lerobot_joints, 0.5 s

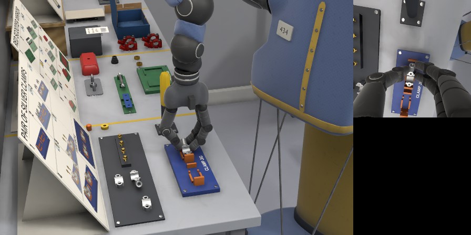R joints 127 16 -121 131 -56 16 38, 532 -17 42, 0 -5 -100, -94 33 -1, 12, tips 0 -19 176, 15 15 178, -15 16 178. Torso joints 515. Base. Camera 1287 977 813, -52 -70 -49, -80 60 -2
{"j1.pos": 127.1, "j2.pos": 16.4, "j3.pos": -121.3, "j4.pos": 130.7, "j5.pos": -55.7, "j6.pos": 16.0, "j7.pos": 38.0, "grip.pos": 8, "thumb_x.pos": 0.0, "thumb_y.pos": -18.5, "thumb_z.pos": 176.4, "index_x.pos": 15.2, "index_y.pos": 15.2, "index_z.pos": 177.8, "middle_x.pos": -15.2, "middle_y.pos": 15.9, "middle_z.pos": 178.0, "t1.pos": 515.0, "forward.pos": 0.0, "left.pos": 0.0, "turn_left.pos": 0.0}

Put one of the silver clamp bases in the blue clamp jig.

{"j1.pos": 126.8, "j2.pos": 16.4, "j3.pos": -121.4, "j4.pos": 130.7, "j5.pos": -55.7, "j6.pos": 15.7, "j7.pos": 37.9, "grip.pos": 0, "thumb_x.pos": 0.0, "thumb_y.pos": -12.6, "thumb_z.pos": 174.4, "index_x.pos": 15.2, "index_y.pos": 12.1, "index_z.pos": 176.7, "middle_x.pos": -15.2, "middle_y.pos": 12.0, "middle_z.pos": 176.6, "t1.pos": 514.7, "forward.pos": 0.0, "left.pos": 0.0, "turn_left.pos": 0.0}
